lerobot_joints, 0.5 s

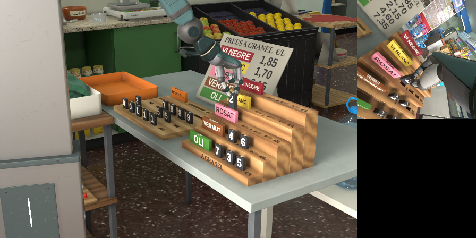R joints 89 41 108 -11 -20, 74 -599 980, -20 -13 -97, 29 -95 7, 1, tips 16 35 124, 16 57 126, 7 44 64. Torso joints 746. Base. Camera -1323 -152 1398, 93 -18 -33, -20 -98 -1
{"j1.pos": 89.0, "j2.pos": 41.0, "j3.pos": 107.5, "j4.pos": -11.4, "j5.pos": -19.9, "grip.pos": 1, "thumb_x.pos": 15.5, "thumb_y.pos": 34.8, "thumb_z.pos": 124.1, "index_x.pos": 15.9, "index_y.pos": 57.3, "index_z.pos": 125.5, "middle_x.pos": 6.6, "middle_y.pos": 44.0, "middle_z.pos": 64.1, "t1.pos": 745.5, "forward.pos": 0.0, "left.pos": 0.0, "turn_left.pos": 0.0}

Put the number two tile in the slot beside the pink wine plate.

{"j1.pos": 91.4, "j2.pos": 49.9, "j3.pos": 99.5, "j4.pos": -13.6, "j5.pos": -23.3, "grip.pos": 0, "thumb_x.pos": 16.1, "thumb_y.pos": 41.2, "thumb_z.pos": 121.9, "index_x.pos": 17.0, "index_y.pos": 51.0, "index_z.pos": 123.2, "middle_x.pos": 6.5, "middle_y.pos": 44.0, "middle_z.pos": 63.9, "t1.pos": 745.6, "forward.pos": 0.0, "left.pos": 0.0, "turn_left.pos": 0.0}
